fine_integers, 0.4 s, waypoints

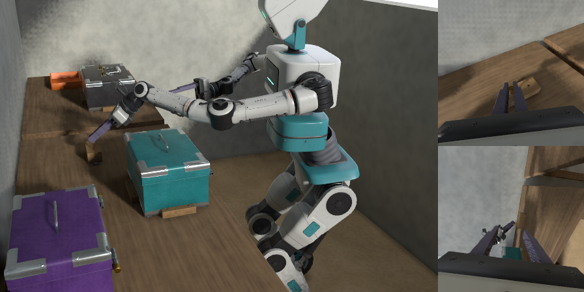R 503 -178 138, 89 44 -10, -11 1 -99, 70. L 794 46 85, 75 -7 -66, -9 -100 0, 12. Base. Camera 523 1585 698, -11 -91 -39, -99 11 1
50325,-17773,13841,-14465,9493,-7895,7014,79385,4626,8476,28279,-1334,12793,1245,0,0,0

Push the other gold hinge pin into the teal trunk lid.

50329,-17774,13840,-14464,9493,-7893,7014,77376,6147,20002,27696,-641,11789,32,-6,3,0
